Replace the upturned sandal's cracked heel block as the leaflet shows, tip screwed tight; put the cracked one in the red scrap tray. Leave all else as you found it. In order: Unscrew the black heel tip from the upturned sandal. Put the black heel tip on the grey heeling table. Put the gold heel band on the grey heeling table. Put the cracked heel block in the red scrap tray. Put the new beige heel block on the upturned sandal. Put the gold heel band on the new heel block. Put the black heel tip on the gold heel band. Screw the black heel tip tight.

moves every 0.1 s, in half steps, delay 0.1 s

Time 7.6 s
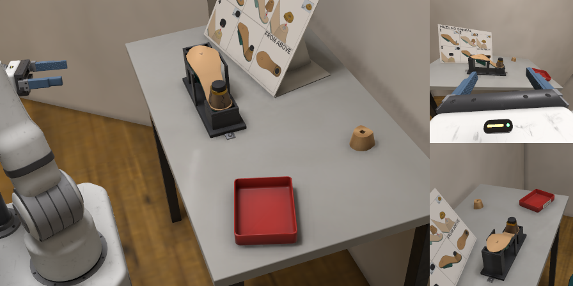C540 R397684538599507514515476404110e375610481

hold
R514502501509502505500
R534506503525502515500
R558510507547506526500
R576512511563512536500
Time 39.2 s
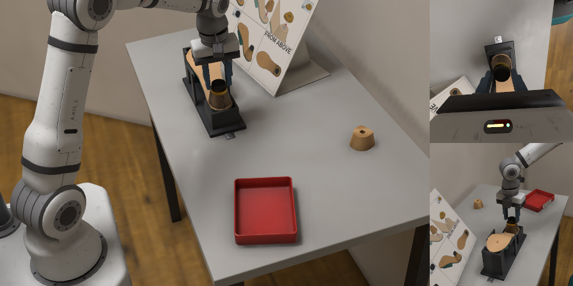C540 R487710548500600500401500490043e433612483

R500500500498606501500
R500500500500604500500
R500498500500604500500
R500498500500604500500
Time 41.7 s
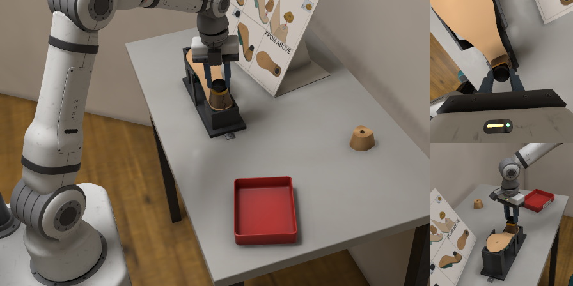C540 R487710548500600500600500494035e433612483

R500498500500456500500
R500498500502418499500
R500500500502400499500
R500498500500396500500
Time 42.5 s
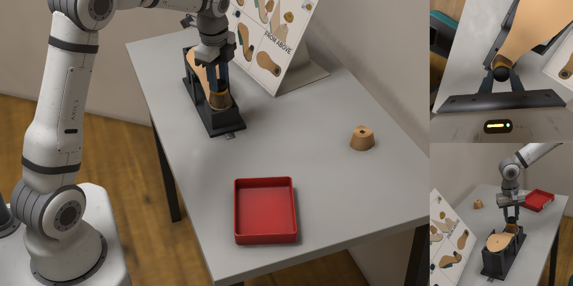C540 R487710548500600500551500586034e433612483

R500500500500394500500
R500498500500394500500
R500498500501396502500
R500498500501396502500
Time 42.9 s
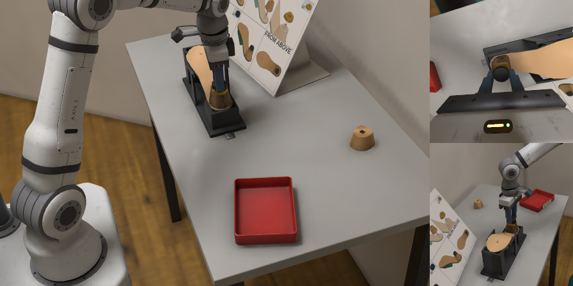C540 R487710548500600499476501597034e433612484

R498498501502394499500
R498500501502394499500
R500498500501396502500
R500498500501396502500
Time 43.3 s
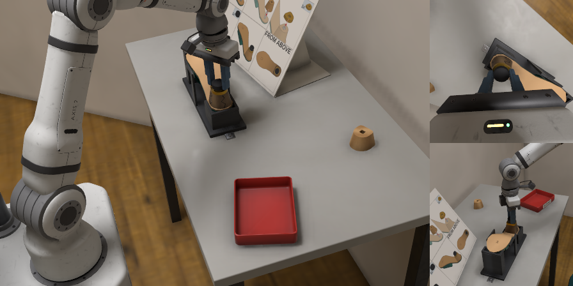C540 R487710548501600500414501552034e433612484

R499500498500396500500
R499500498502394499500
R499498498500394500500
R500498500500396500500
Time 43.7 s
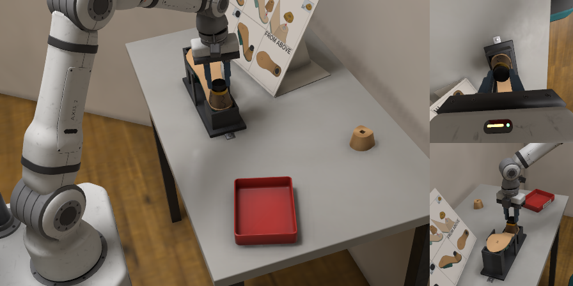C540 R487710548501600500403501477034e433612483

R500498500500396500500
R500498500500394500500
R500500500500394500500
R500498500500396500500
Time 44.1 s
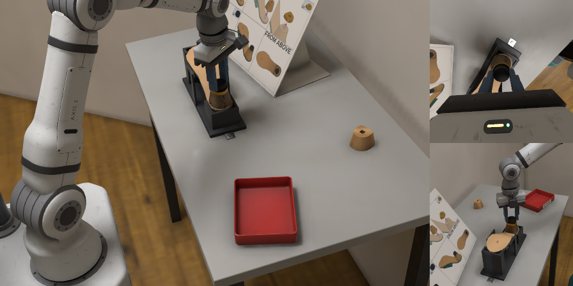C540 R487710548500600500447500415034e433612483

R500498500500396500500
R500496500500394500500
R499494498500394500500
R500492500500402500500
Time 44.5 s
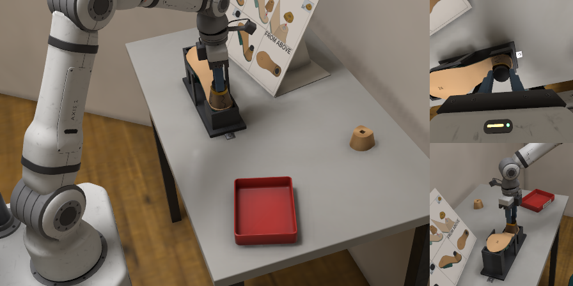C540 R487709548500600500522500403034e433612483

R500492500500440500500
R500496500500478500500
hold
R500498500
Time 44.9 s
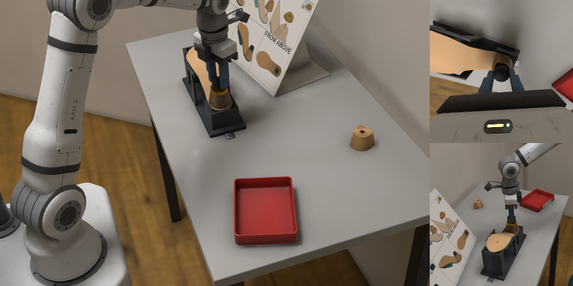C540 R487708548500600500564500423034e433612483

hold
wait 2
R505486493500504500500
R513474484500512500500
R532484466500522500500
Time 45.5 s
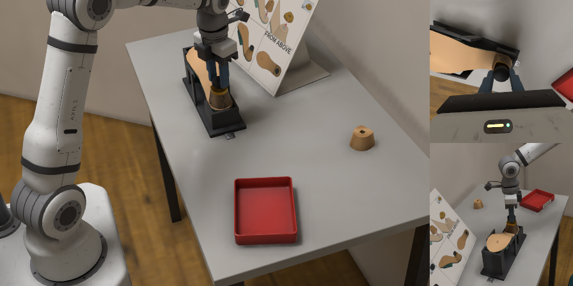C540 R487707548500600500563500423034e433612483

R550510451500530500500
R561538442500540500500
R563558438500548500500
R557576443499552498500
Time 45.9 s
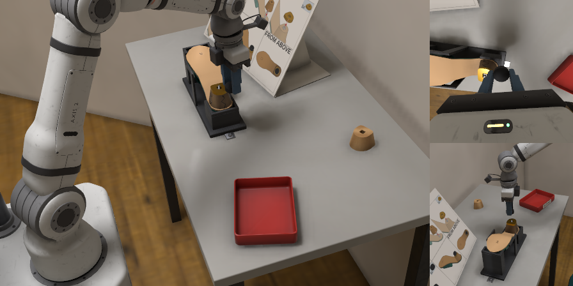C540 R497708538499600500545500411034e436612479

R547588454499552498500
R533588468499546498500
R522582479500538500500
R510566490500524500500
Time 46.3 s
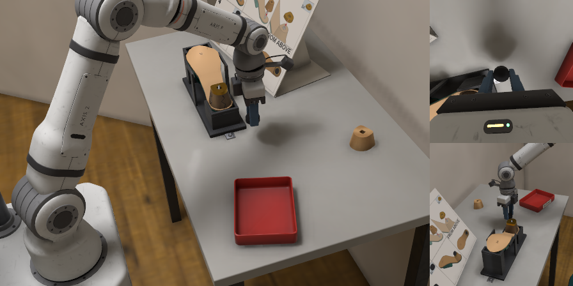C540 R507726528499600500509500400034e446617481

R502548496500512497500
R499530498500506497500
R500520500500502500500
R500510500
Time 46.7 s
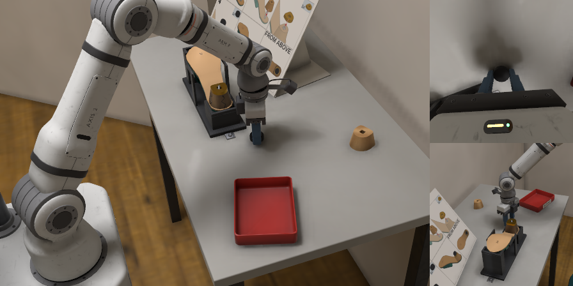C540 R508737527500600500496500400034e451621483

R500504500
hold
hold
R500500500
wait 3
R500500500500500500522
hold
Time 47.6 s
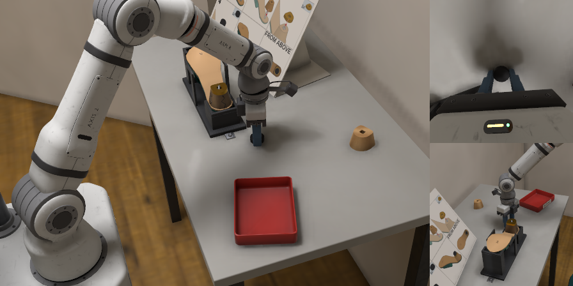C540 R508738527500600500496500400034e451621484

hold
hold
hold
hold
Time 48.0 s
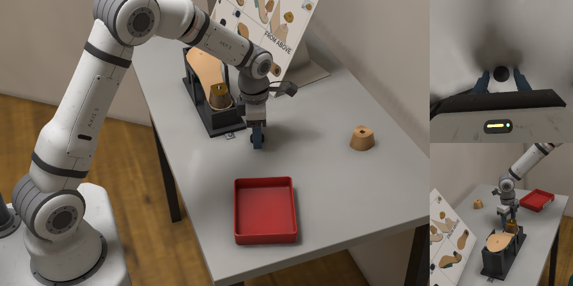C540 R508738527500600500496500400057e451621484

R500492500
R500472500500498497500
R498446501502496493500
R495420507506490482500
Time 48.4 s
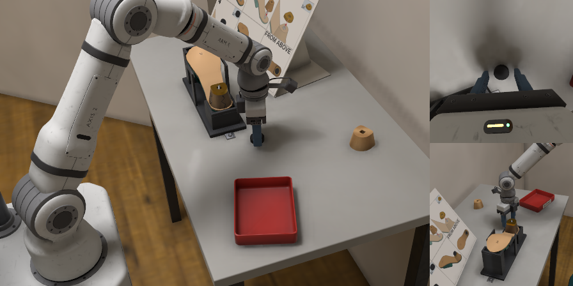C540 R508735527501600500497500400056e450620483

R490406513506486472500
R476402522507482464500
R461410532507482461500
R444424543505482462500
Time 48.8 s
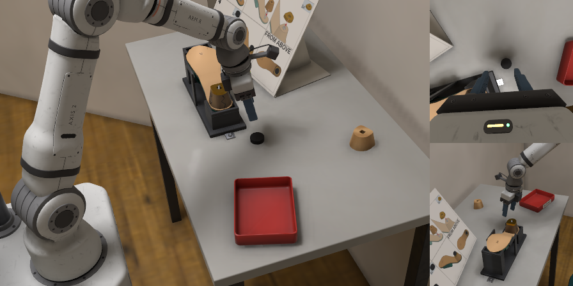C540 R505715531523597506509504401056e436610475

R435442550502482462500
R429464555502482462500
R432482553503486469500
R446498544502490477500
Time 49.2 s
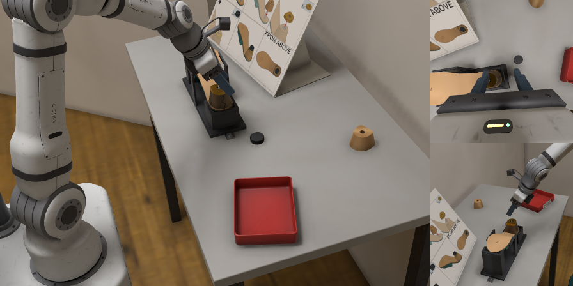C540 R491704542548587513523502403056e420604469

R470512532500494484500
R495524519
R513530510
R519526505
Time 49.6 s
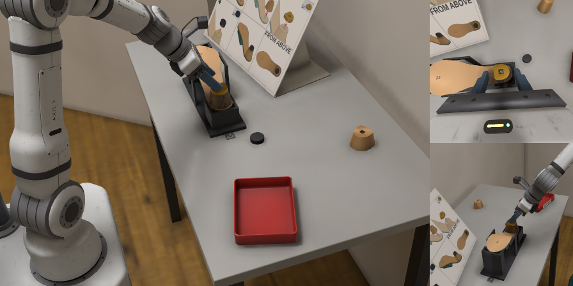C540 R486707548555582515527500404056e417604473

R514518501
R507510502
hold
R500502500
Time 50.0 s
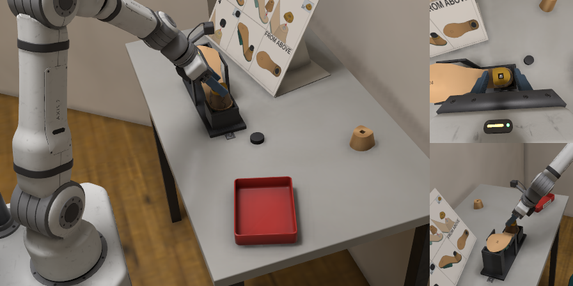C540 R488711548555582515527500404056e419606476

hold
hold
R500500500500498500460
R500500500500498500460
R500500500500500500460
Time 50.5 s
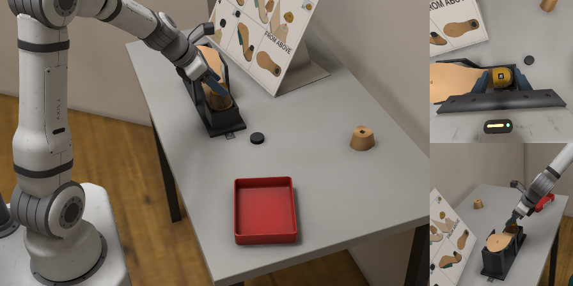C540 R488711548555582516527500404056e420606476

R500500500500500500460
R500498500500500500460
R500498500500500500490
R500498500500500500490
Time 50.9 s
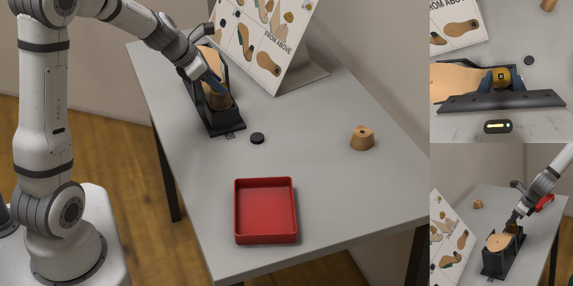C540 R489711548555582516527500404040e420606476

R500484500500500500490
R499464498
R485460494
R467470491
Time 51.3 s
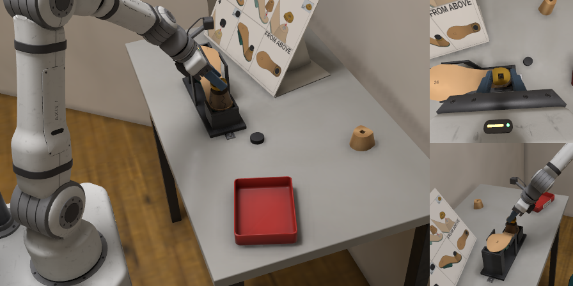C540 R488706548555582516527500404040e418605474

R443500484500502500500
R423530478
R417562477
R423584478500502500500
